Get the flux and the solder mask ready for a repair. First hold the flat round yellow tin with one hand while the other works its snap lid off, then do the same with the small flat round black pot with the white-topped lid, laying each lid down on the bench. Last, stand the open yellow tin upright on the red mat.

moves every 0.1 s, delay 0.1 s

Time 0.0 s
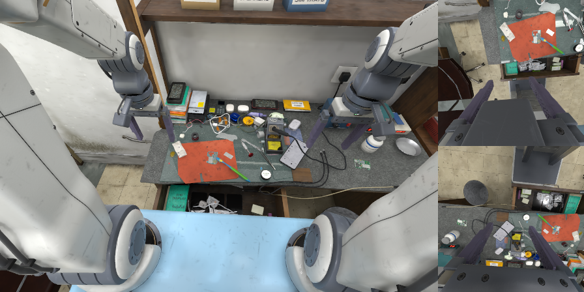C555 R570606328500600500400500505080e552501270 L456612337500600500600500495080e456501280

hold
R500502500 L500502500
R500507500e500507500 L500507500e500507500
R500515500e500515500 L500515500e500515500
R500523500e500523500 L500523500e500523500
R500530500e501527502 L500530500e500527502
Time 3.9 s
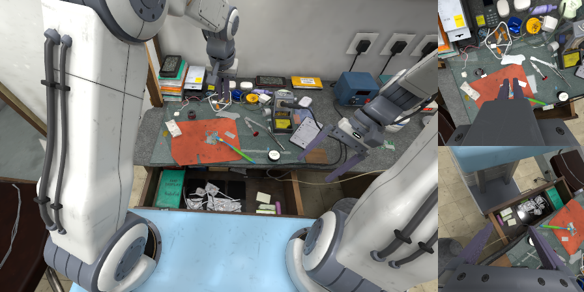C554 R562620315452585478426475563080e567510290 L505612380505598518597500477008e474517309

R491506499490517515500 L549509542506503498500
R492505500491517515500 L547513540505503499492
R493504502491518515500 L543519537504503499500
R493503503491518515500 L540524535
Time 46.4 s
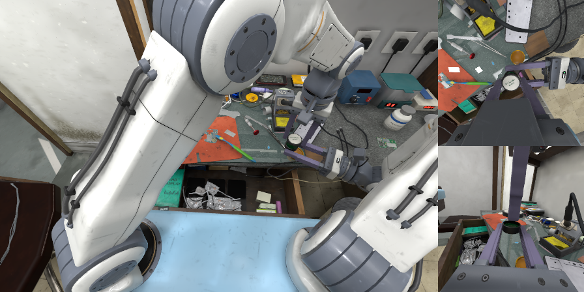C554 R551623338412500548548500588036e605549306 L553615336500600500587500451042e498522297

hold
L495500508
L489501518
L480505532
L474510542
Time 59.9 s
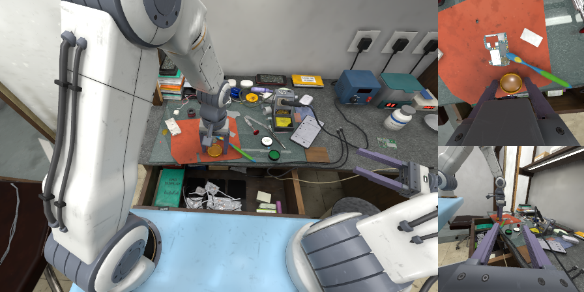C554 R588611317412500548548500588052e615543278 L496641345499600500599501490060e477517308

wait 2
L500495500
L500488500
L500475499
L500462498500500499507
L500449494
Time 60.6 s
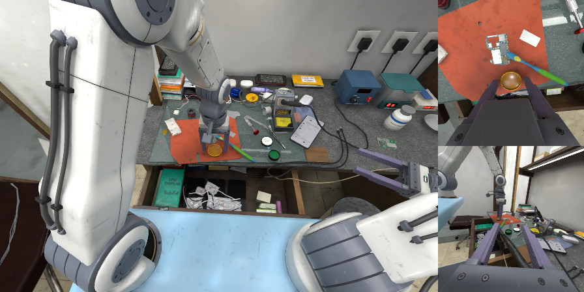C554 R588611317412500548548500588052e615543278 L496637345499600500599501490064e476515307

L499441488500500500509
L499438481
L498439476500500500504
L498448476
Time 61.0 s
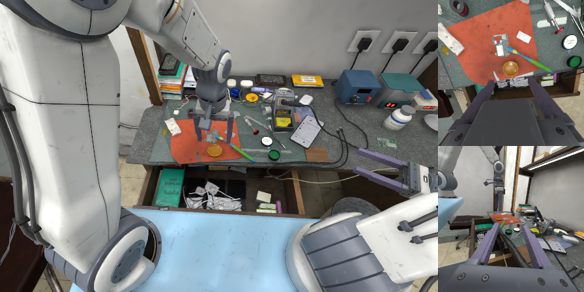C554 R588611317412500548548500588052e615543278 L495619341500600500599500489080e470508295

L498460480
L499476487
L500488493
hold
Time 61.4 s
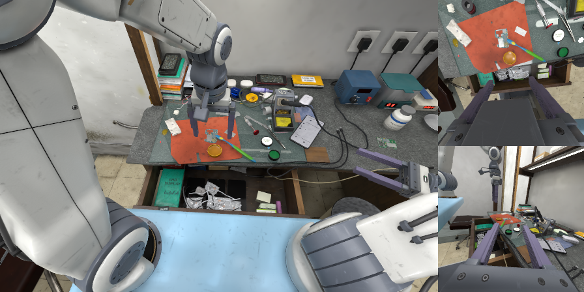C554 R588611317412500548548500588052e615543278 L495607335500600500599500490080e464503282

hold
hold
hold
hold
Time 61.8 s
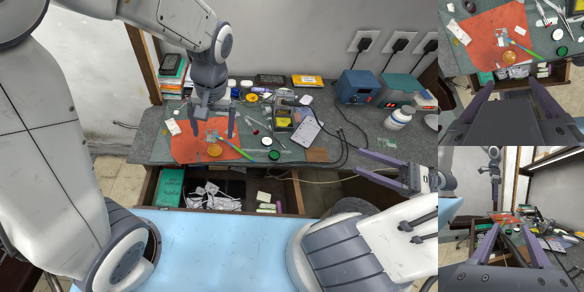C554 R588611317412500548548500588052e615543278 L495607335500600500599500489080e463503281

hold
hold
hold
hold
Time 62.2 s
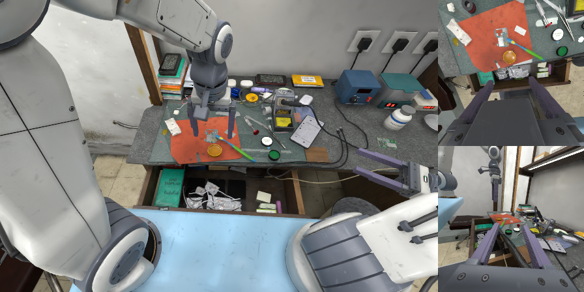C554 R588611317412500548548500588052e615543278 L495607335500600500599500490080e463503281

hold
hold
hold
hold
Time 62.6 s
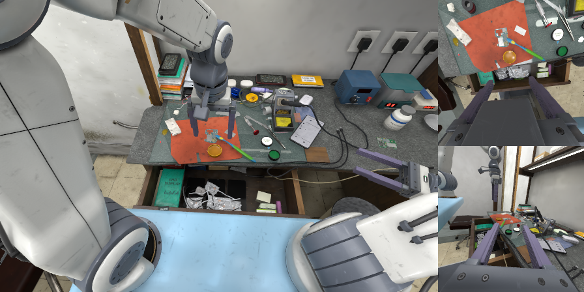C554 R588611317412500548548500588052e615543278 L495607335500600500599500490080e463503281

done
